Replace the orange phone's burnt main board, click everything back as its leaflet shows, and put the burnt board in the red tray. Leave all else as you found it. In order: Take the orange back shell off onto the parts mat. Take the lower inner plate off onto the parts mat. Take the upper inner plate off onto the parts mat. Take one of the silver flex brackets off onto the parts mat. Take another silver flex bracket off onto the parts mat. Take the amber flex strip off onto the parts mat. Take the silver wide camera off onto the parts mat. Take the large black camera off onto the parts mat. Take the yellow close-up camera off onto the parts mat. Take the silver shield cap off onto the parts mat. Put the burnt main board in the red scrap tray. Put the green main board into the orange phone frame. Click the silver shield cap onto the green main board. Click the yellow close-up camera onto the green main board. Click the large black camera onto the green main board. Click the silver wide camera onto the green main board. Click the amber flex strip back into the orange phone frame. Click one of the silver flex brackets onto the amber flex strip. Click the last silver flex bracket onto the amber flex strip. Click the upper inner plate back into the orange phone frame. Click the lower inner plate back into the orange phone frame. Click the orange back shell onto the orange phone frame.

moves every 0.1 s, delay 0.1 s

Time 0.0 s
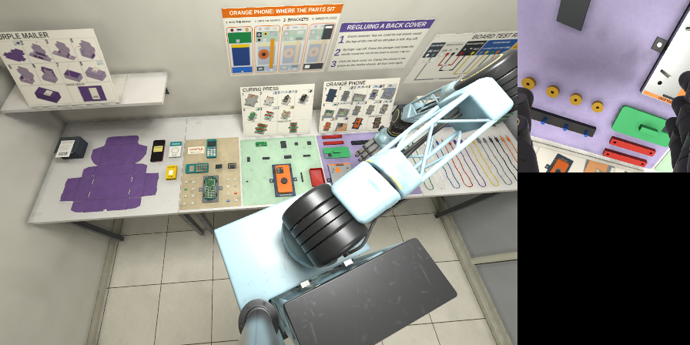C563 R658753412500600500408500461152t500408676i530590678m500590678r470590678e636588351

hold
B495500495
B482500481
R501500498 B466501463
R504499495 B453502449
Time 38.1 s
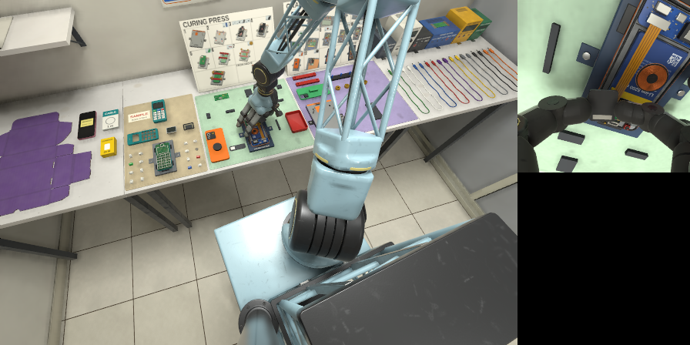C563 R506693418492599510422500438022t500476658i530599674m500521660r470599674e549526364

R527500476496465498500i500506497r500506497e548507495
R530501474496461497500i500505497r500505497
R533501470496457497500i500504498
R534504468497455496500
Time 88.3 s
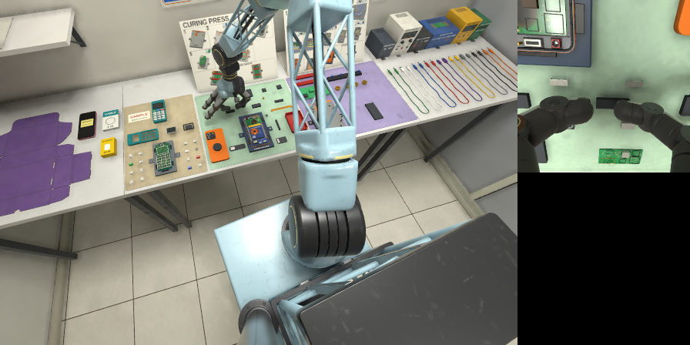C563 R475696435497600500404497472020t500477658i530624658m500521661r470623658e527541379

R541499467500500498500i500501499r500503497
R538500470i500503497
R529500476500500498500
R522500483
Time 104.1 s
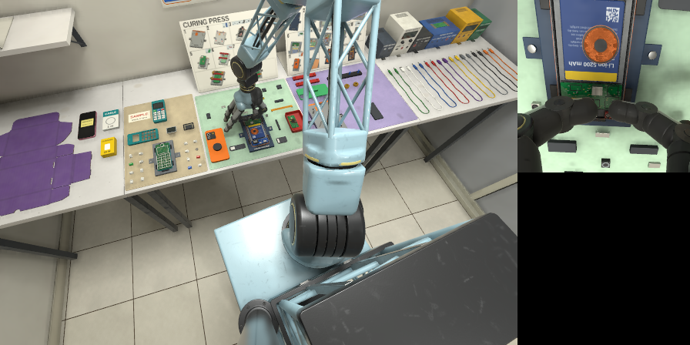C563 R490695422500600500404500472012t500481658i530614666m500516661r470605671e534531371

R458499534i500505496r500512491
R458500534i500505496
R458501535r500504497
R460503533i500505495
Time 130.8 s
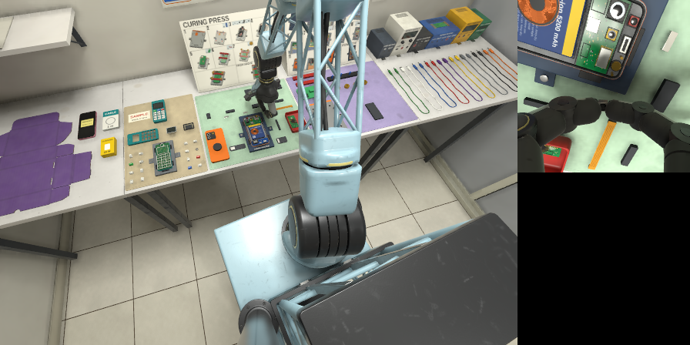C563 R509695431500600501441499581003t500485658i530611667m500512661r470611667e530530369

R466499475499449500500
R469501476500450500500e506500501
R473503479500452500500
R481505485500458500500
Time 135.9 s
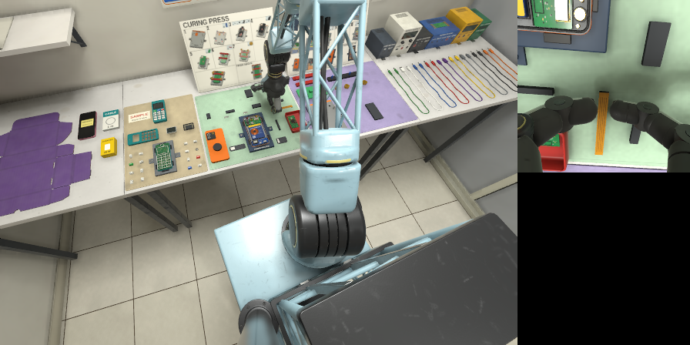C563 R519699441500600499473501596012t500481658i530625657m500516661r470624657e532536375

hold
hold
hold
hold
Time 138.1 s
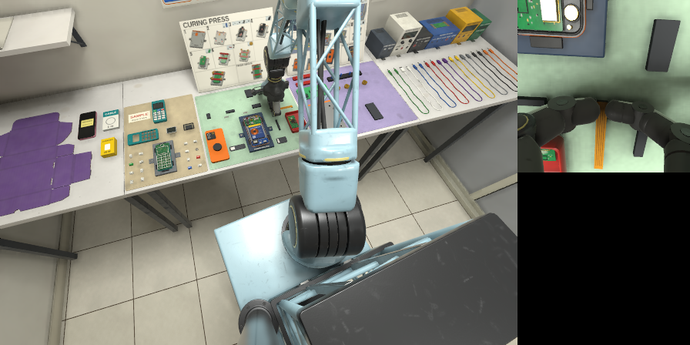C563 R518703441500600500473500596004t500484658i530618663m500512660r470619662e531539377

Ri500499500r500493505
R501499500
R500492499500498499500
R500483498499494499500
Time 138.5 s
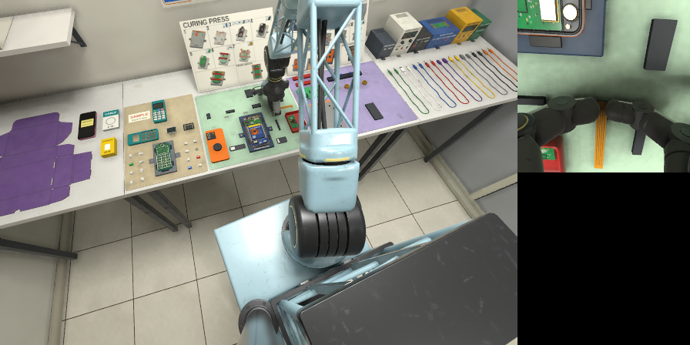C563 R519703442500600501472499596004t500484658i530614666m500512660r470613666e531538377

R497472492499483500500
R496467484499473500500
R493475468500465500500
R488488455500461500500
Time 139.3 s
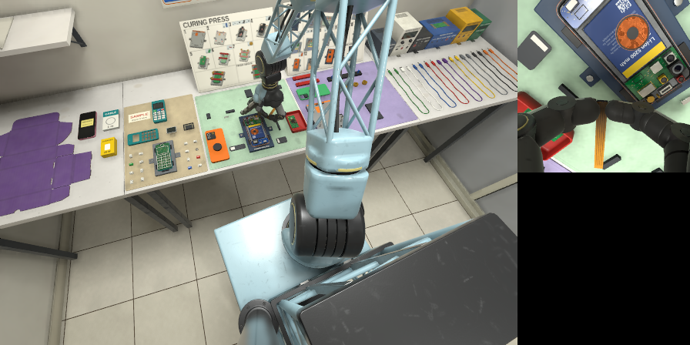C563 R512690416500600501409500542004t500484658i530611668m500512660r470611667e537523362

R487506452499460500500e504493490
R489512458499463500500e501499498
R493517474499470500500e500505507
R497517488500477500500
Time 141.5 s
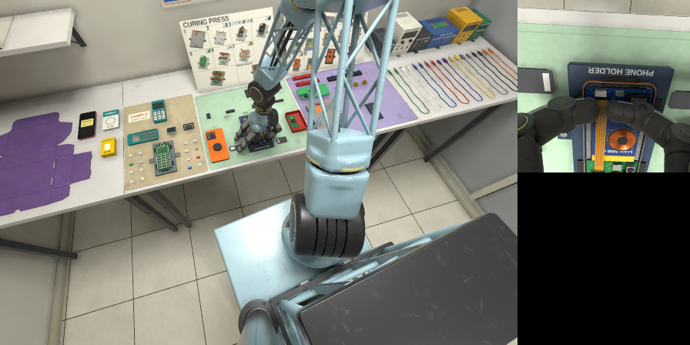C563 R507699396500600500404500473004t500484658i530611668m500512660r470611667e538523362

Rt500498500m500503500
Rt500496500m500506501
Rm500507501
hold
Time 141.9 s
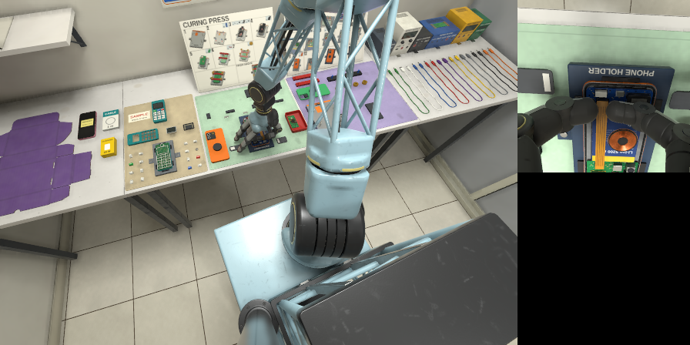C563 R507699396500600500404500473008t500481658i530612668m500513659r470611667e538523362

Rm500506502
hold
Rm500505502
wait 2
R500497500m500504503
R500494503
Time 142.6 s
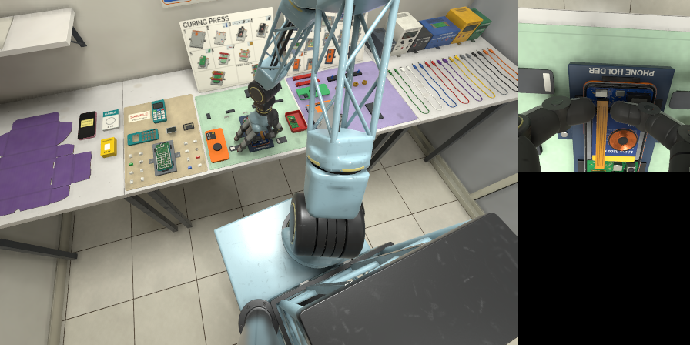C563 R507699396500600500404500473015t500479658i530612668m500517659r470611667e538523362

R501495511
R502498519i500505496m500499500r500505496
R502500522t500501500i500509493m500498499r500509493
R502500519i500510492r500510493
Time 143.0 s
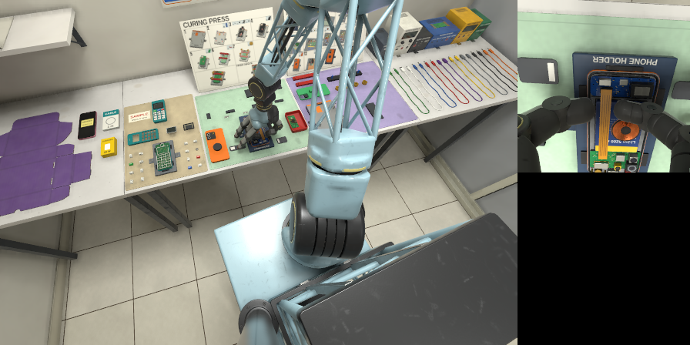C563 R507697400500600500404500473018t500479658i530613667m500520662r470612667e540524362

R502500517i500508494r500507495
R502501516i500505496m500499499r500505496
R501503511
R500505506i500501499
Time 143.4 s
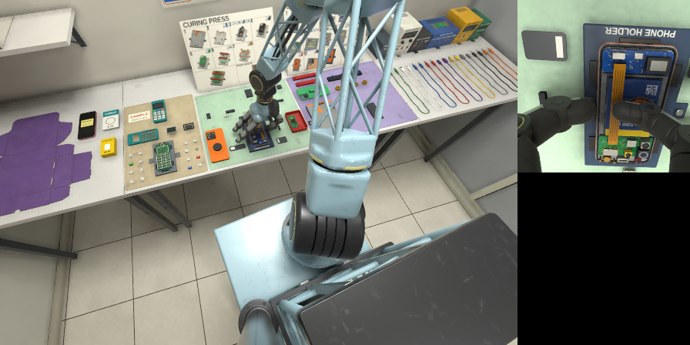C563 R508697407500600499404500473015t500480658i530624658m500519661r470622659e543526365

R499506501
R499506499
R499508499m500501502
R499509499
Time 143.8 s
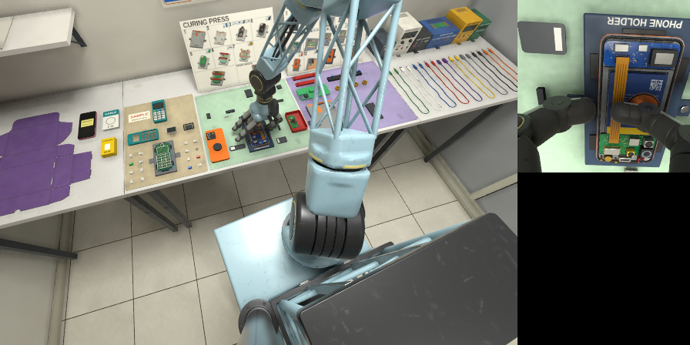C563 R508699409500600500404500473013t500480658i530624657m500517657r470624657e542528367

Rm500502505
Rm500504506
Rm500505507
Rm500506508
Rm500506509
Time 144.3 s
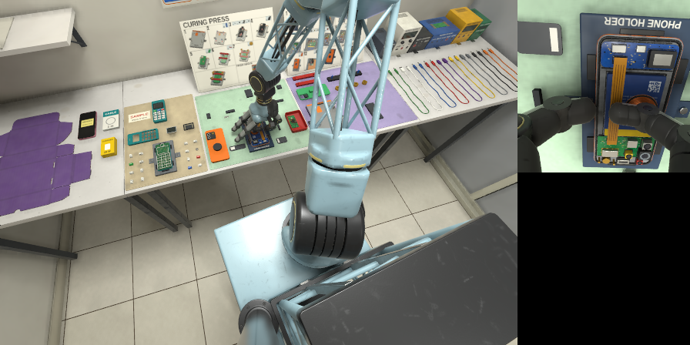C563 R507699409500600500404499473012t500480658i530624657m500515656r470624657e542528367

R502503500m500507509
R504497502m500508510
R501492504m500508509
R493489506m500507507
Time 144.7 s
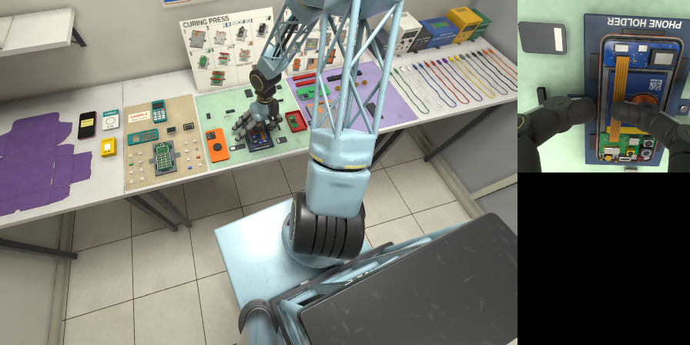C563 R508698409500600500404500473015t500480658i530624657m500518662r470624657e543527366

R480491510m500505503
R466494516m500498497
R456497521m500495494
R450499524
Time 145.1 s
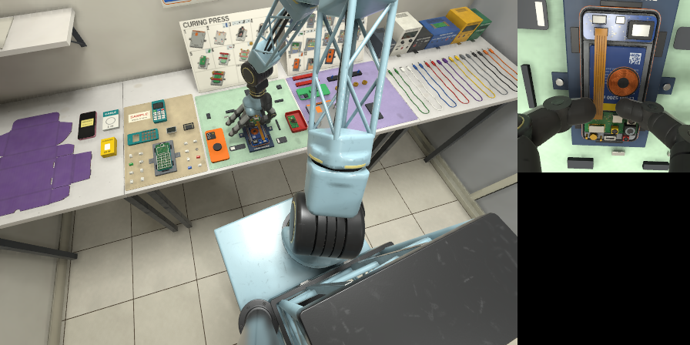C563 R498695414500600500404500473018t500480658i530624657m500522664r470624657e540527366

R449500525
R449501525m500499499
R450502524
R452503523
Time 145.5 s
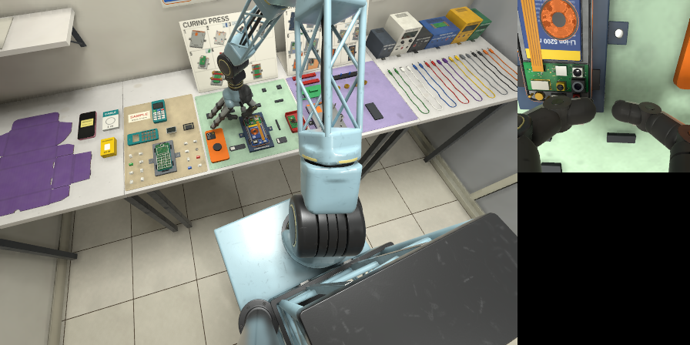C563 R478695424501600499404500473015t500480658i530624657m500518661r470624657e530534372

R461507519
R476514512
R489515506
hold
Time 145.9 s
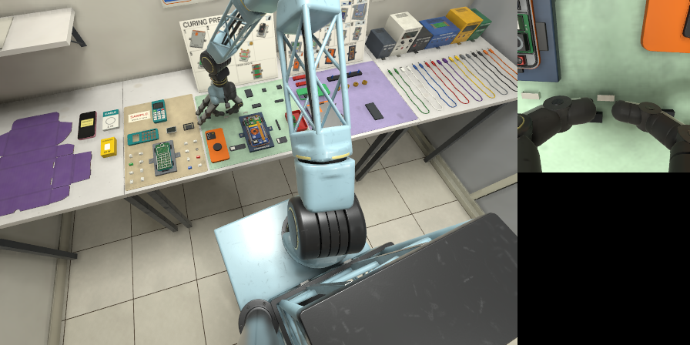C563 R465698431501600499404500473015t500480658i530624657m500518660r470624657e521542378

R500502500
hold
hold
R500504500t500498500m500501500
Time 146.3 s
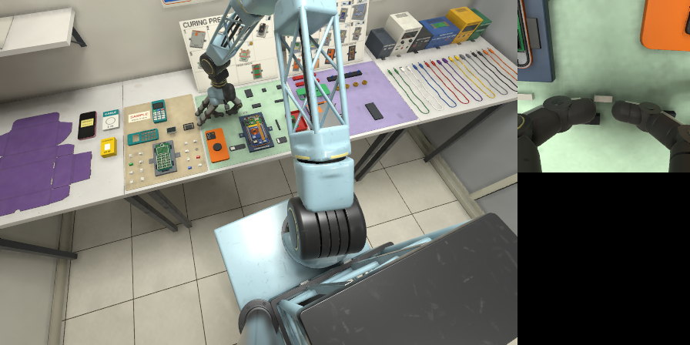C563 R464700431500600500404500473015t500480658i530624657m500518660r470624657e520543379

R500507499m500502500
R500509499
R500507500
hold
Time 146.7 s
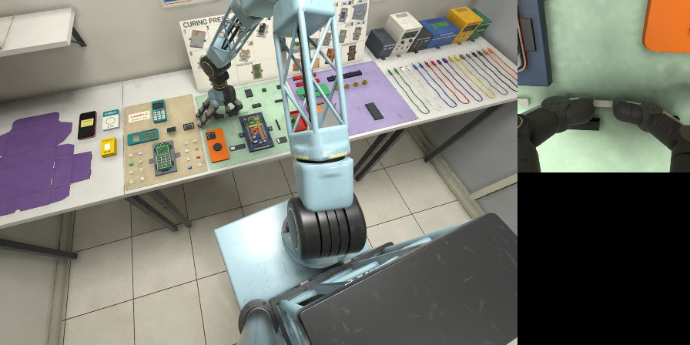C563 R464702431500600500404500473018t500478658i530624657m500520660r470624657e519544380

R500501500
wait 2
Rt500504500m500496500
Rt500506500m500494500
hold
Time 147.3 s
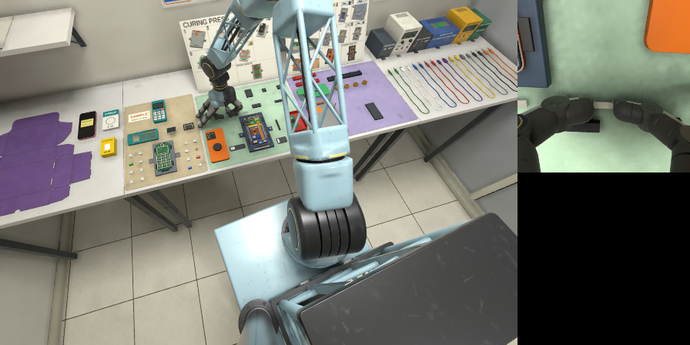C563 R464703431500600500404500473017t500479658i530624657m500520661r470624657e519545381

Rt500500499m500499499
Rt500500498i500498501m500498498r500498502
Ri500497502r500497503
Ri500496503
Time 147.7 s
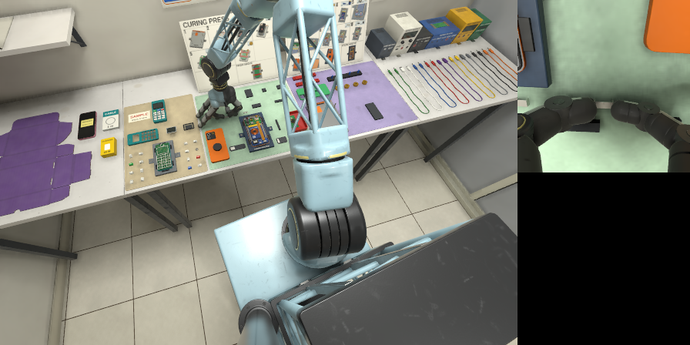C563 R464703431500600500404500473013t500480659i530624658m500517660r470624657e519545381

Ri500497503
hold
hold
R500492500
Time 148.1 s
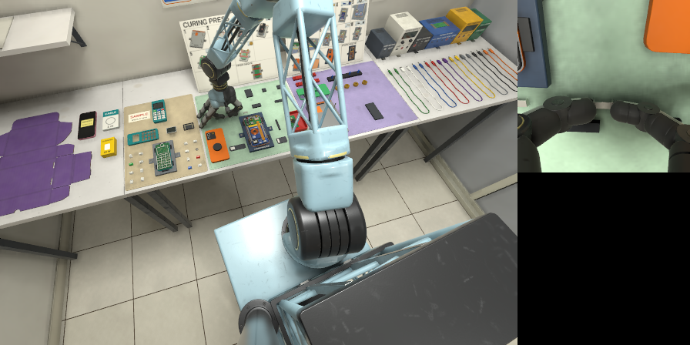C563 R464703431500600500404500473013t500480658i530620661m500517660r470621660e519545381

R502483499
R512476496
R524476493
R538483490
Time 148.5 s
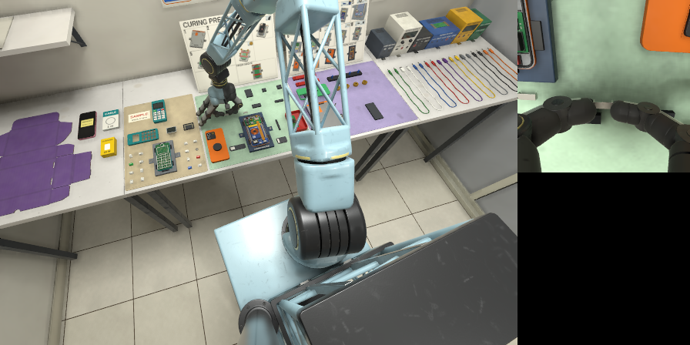C563 R466697430500600500404500473013t500480658i530619662m500517660r470621660e521541378

R545492487
R550499485e532487491
R550500486e531488491
R547502486
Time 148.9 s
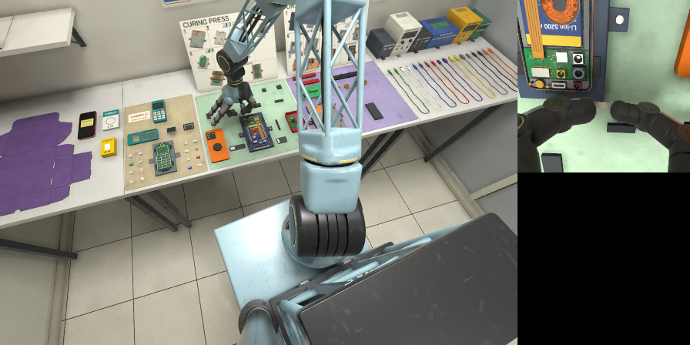C563 R482693425500600500404500473013t500480658i530619662m500517660r470621660e532533372

R541504488
R528509492
R515512496
R505509498
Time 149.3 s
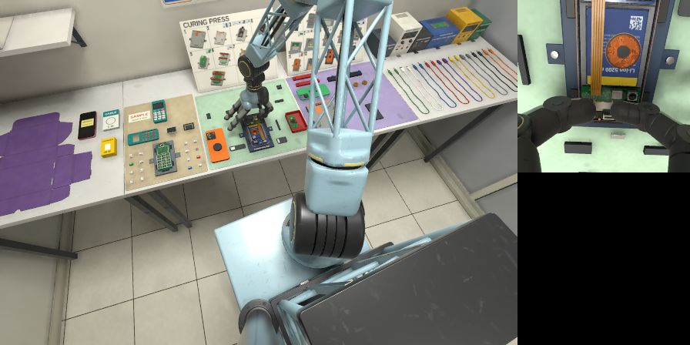C563 R499695421500600500404500473013t500480658i530619662m500517660r470621660e541531370

R501504499
hold
hold
hold
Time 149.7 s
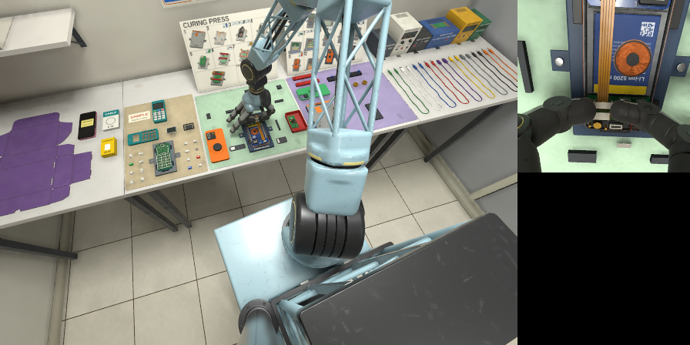C563 R500697420500600500404500473013t500480658i530619662m500517660r470621660e541532371

R500502500
R500504500
R500505500
R500503500
hold
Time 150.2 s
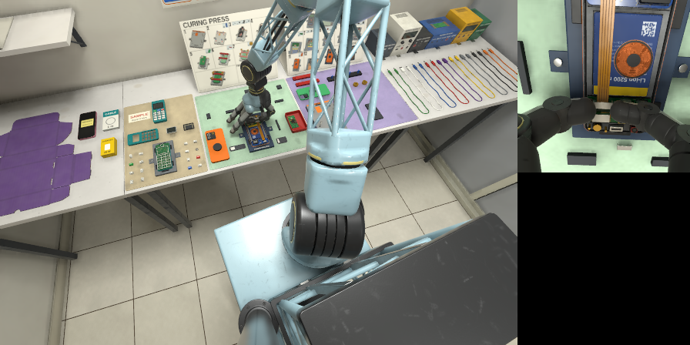C563 R500698420500600500404500473013t500480658i530619662m500517659r470621660e541532371

hold
R501503500t500501500m500500501
Rt500501500m500500501
R501499500t500499500m500501500
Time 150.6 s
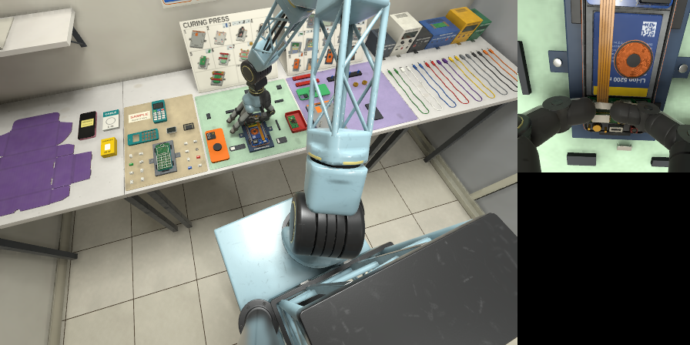C563 R500699420500600500404500473014t500479658i530619662m500517659r470621660e541532372

R501496500
R501495501t500498500m500502500
R503496501t500497500m500502500
R510498503t500496500i500502498m500504501r500501499
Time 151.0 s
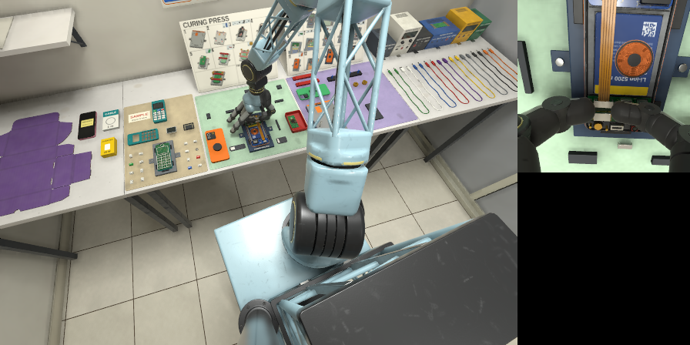C563 R500697420500600500404500473015t500479658i530619662m500518659r470621660e541532371

R516500504t500497500i500504497m500504501r500502498
R513503503i500504496r500503497
R506505501i500503497
R500506500i500502498r500505496
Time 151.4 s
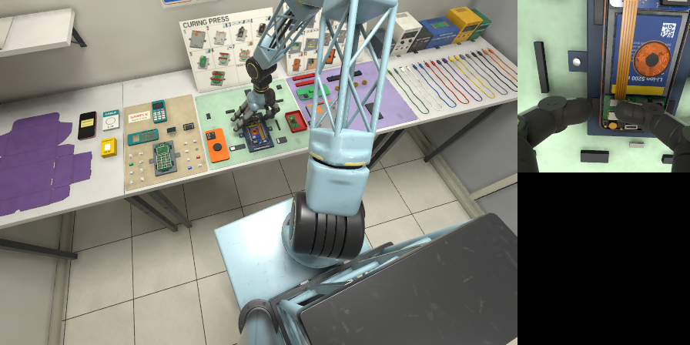C563 R505698421500600500404500473023t500475658i530622659m500522659r470621661e544532371

R500506500m500501501
R501508500m500502502r500503497
R501509500500500500500
Rm500503504
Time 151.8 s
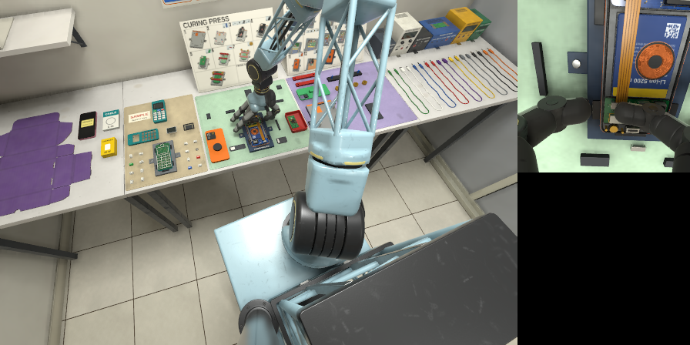C563 R505699422500600500404500473023t500475658i530624657m500521657r470624657e544533372

Rm500503506
Rm500504507
Rm500504508
Rm500505508
R502504500m500505508
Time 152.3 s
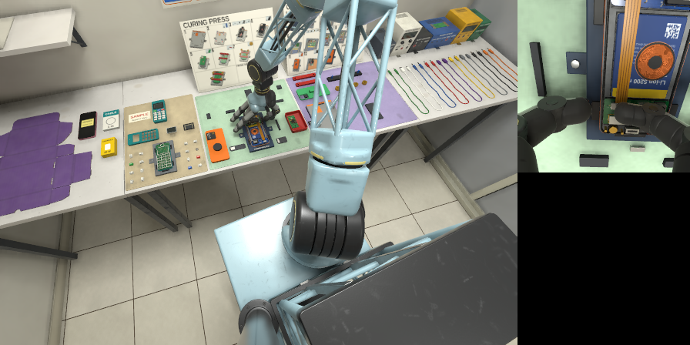C563 R505699422499600500404499473022t500475658i530624657m500521656r470624657e545533372

R502498500m500506509
R498493503
R492492507m500506506
R482494514
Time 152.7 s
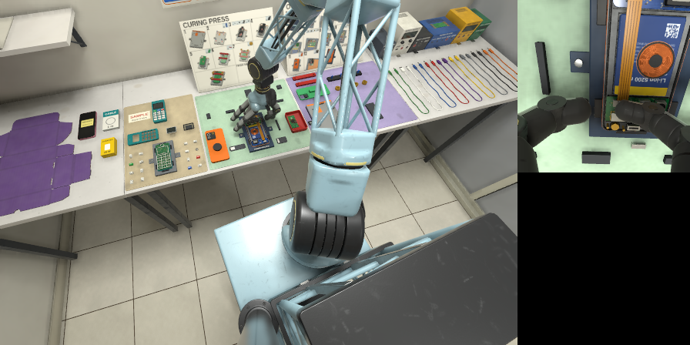C563 R505697422499600500404499473024t500475658i530624657m500523663r470624657e545532371

R472496523m500499498
R466499529m500496495
R463502531
R469507526m500498497
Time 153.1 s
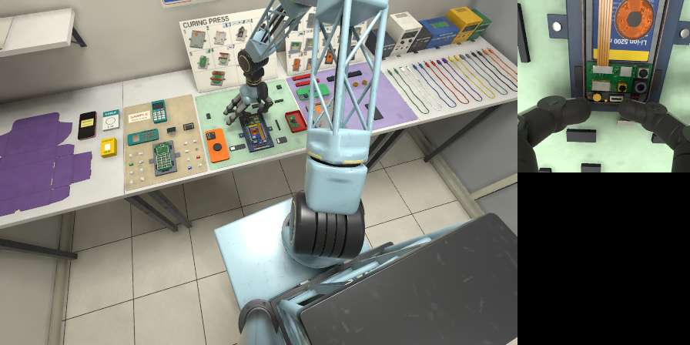C563 R495695430500600500404500473026t500475658i530624657m500524663r470624657e540535374

R479512517
R491512508501501500500
R498507503
hold
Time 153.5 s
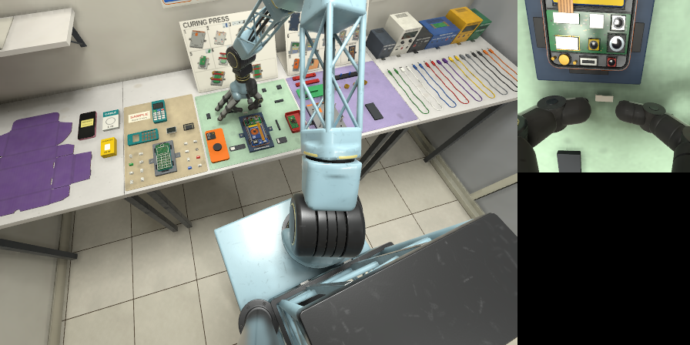C563 R486700438500600499404500473024t500475658i530624657m500522660r470624657e535542380

hold
hold
R500504499t500503500m500498500
R499507499t500502499i500499501m500496498r500499501
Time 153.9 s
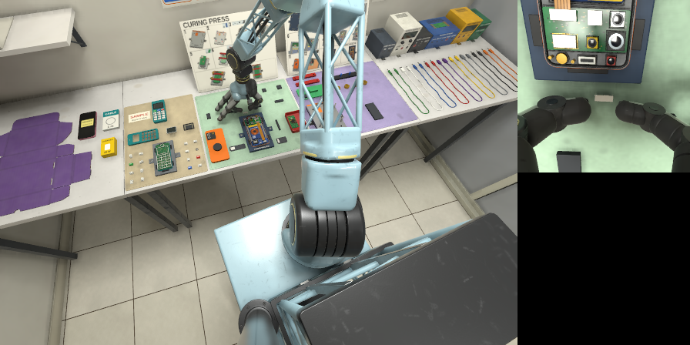C563 R486700438500600500403500474024t500475658i530624657m500522660r470624657e534542380

R499509499t500501500i500501500m500499500r500501500
R500507499t500501499i500500501m500498499r500500501
Rt500504498i500495504m500493497r500496504
R500501500t500500499i500499500m500499500r500499500
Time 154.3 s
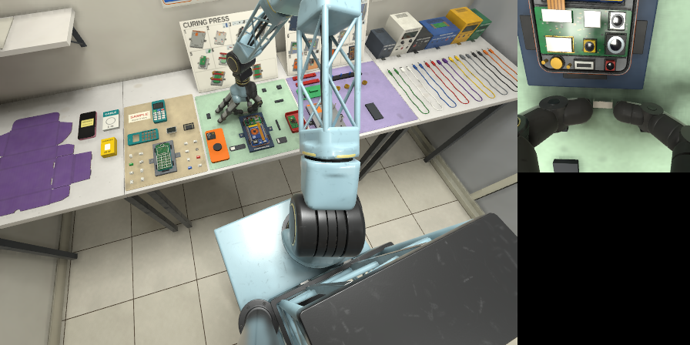C563 R486703438500600500403500474019t500477658i530624658m500519659r470624658e533544381

Rt500500501i500502498m500502502r500501499
Rm500504502
hold
Rt500503500m500496500
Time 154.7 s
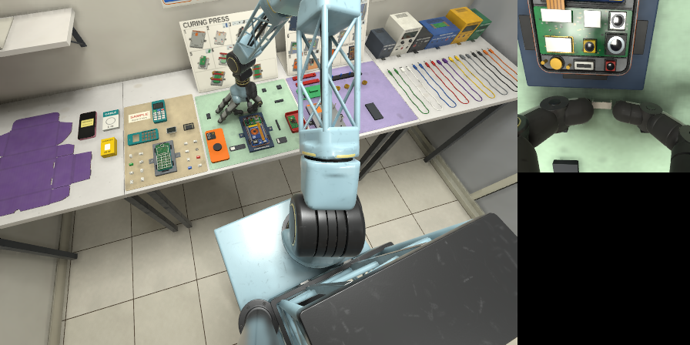C563 R486703438500600500403500474019t500477658i530625657m500520660r470624657e533544382

Rt500506500
Rt500506500m500495500
Rm500495500
Rt500500499i500498502m500498499r500499501
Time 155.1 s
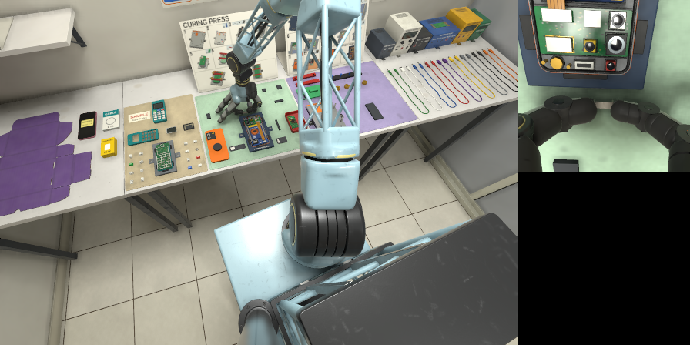C563 R486703438500600500403500474013t500481659i530625657m500517661r470624657e533544382

Ri500496503r500497503
Ri500495504r500496504
Ri500496503
Ri500498502r500499501
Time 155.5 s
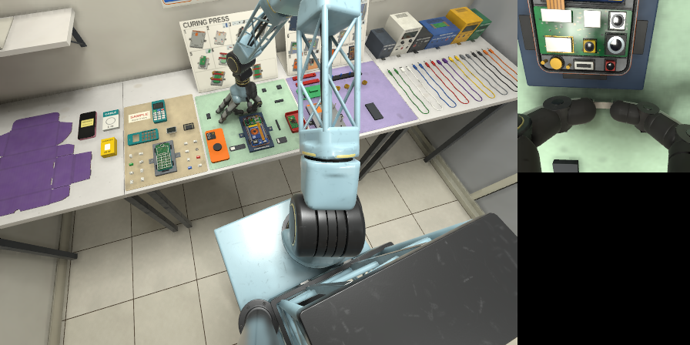C563 R486703438500600500403500474013t500480658i530621660m500517660r470622660e533544381

hold
hold
R500490500
R502480497
R508474484
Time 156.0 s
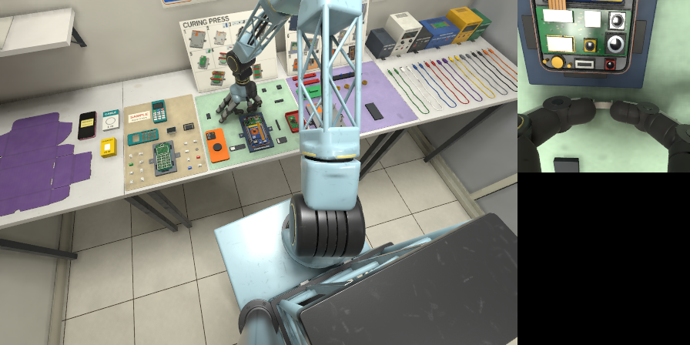C563 R486701438500600500403500474013t500480658i530619662m500516660r470621660e534544381

R516478468
R523486455
R526494449
R527499446499499500500
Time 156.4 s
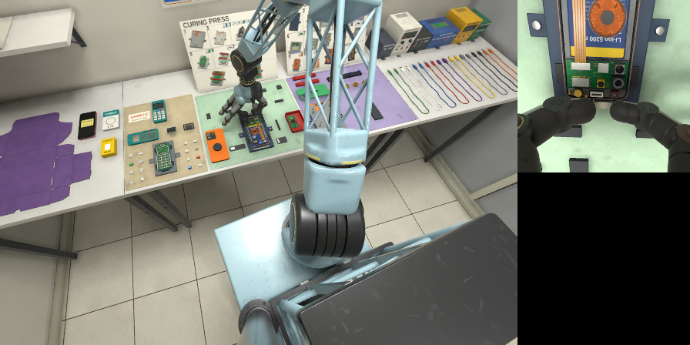C563 R493693424500600501404500474013t500480658i530619662m500516660r470621660e537533372

R527500447
R526501449
R523503453
R517508466
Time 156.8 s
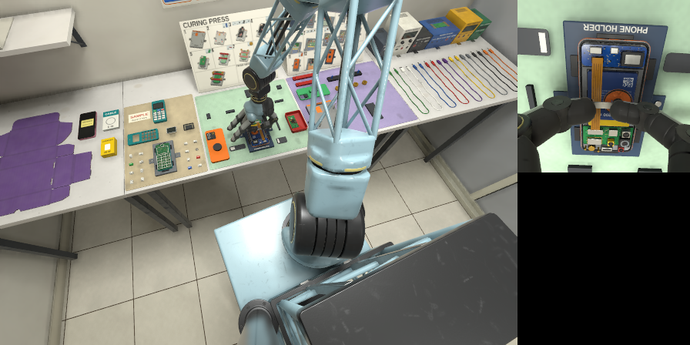C563 R503694403500600501404500473013t500480658i530619662m500516660r470621660e539523362

R511512480
R504510493
R501505498
hold
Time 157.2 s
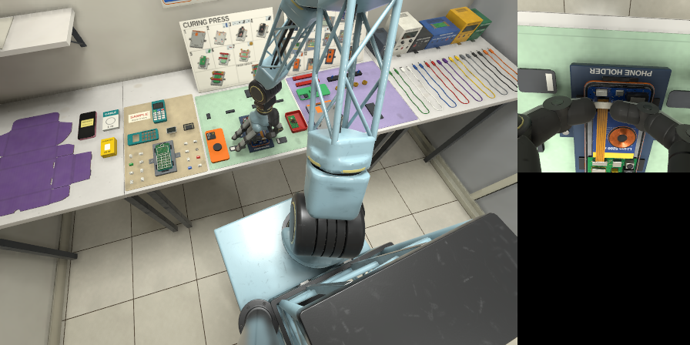C563 R507697396500600500404500473013t500480658i530619662m500516660r470621660e538522360

hold
hold
R500501500
R500502500
R500503500
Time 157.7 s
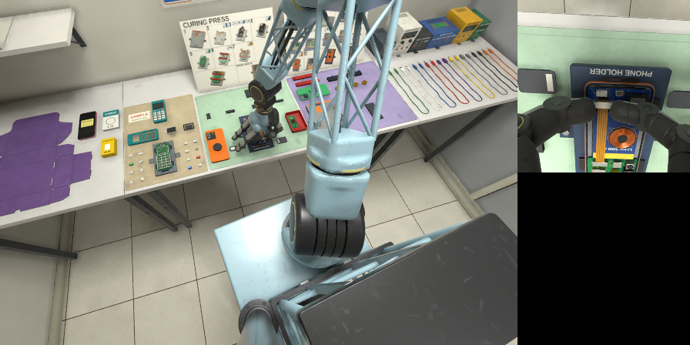C563 R507697396500600500404500473013t500480658i530619662m500516660r470621660e538522360

R500503500
hold
hold
hold
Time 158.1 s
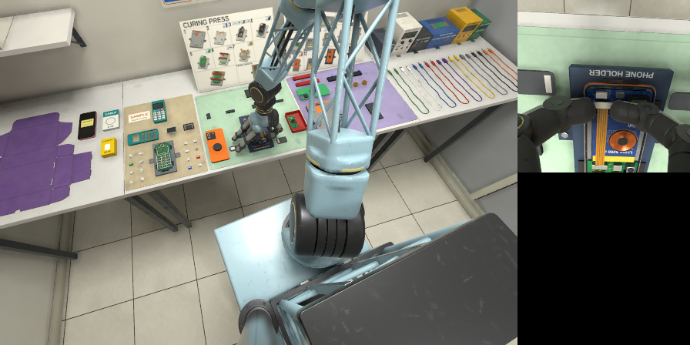C563 R507698396500600500404500473013t500480658i530619662m500516660r470621660e538523361

R500501499m500499500
Rt500501500m500499500
R500498500t500499500m500501500
R500496500
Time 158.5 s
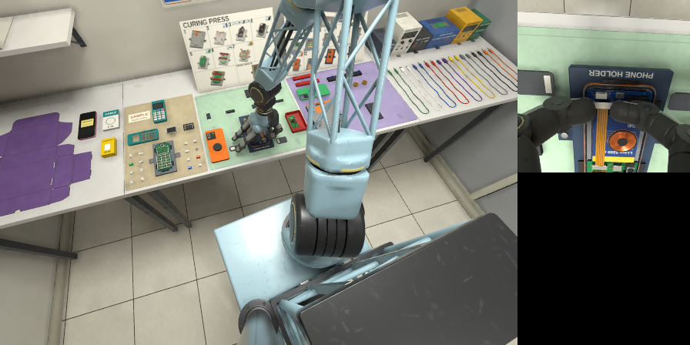C563 R507699396500600500404500473013t500480658i530619662m500516660r470621660e537523361

R501495500t500498500m500502500
R504497501t500496500i500503498m500505500r500502498
R510499503t500497500i500504497
R514500505i500504497r500503497
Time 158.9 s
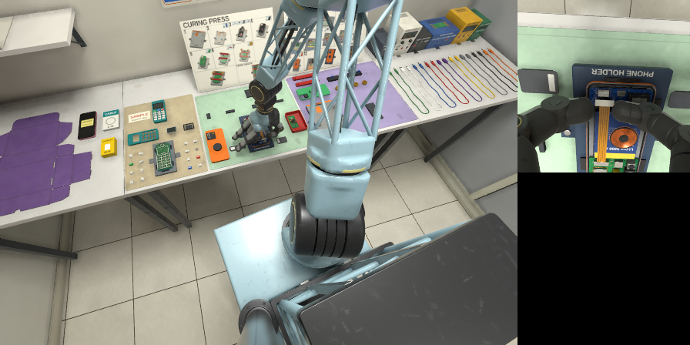C563 R508697396500600500404500473019t500477658i530621660m500520660r470621660e539522360

R511502503i500502498r500504496
R506505502
R501506500i500502498r500505496
R500506500i500504497r500503497
